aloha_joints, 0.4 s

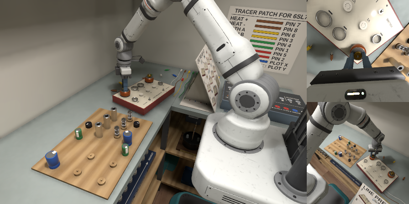R joints 20 43 94 0 43 121, 607 -195 93, 0 0 -100, -64 77 0, 24. Torso joints 521. Base. Camera 174 556 537, 29 -80 -52, -93 -37 6
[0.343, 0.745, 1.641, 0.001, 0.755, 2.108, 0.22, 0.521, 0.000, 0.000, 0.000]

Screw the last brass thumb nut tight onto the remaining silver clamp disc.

[0.342, 0.746, 1.640, 0.001, 0.758, 2.295, 0.00, 0.521, 0.000, 0.000, 0.000]
